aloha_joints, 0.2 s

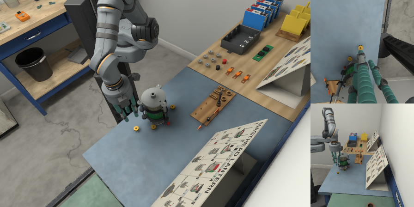R joints 29 63 25 107 -13 58 -30, 201 -413 971, 4 4 -100, -98 -19 -5, 37. Torso joints 775. Base. Camera 512 -845 1667, -25 57 -78, 96 25 -12
[0.498, 1.099, 0.444, 1.869, -0.221, 1.019, -0.529, 0.29, 0.775, 0.000, 0.000, 0.000]

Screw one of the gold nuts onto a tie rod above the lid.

[0.494, 1.109, 0.559, 1.930, -0.142, 0.810, -0.785, 0.29, 0.775, 0.000, 0.000, 0.000]
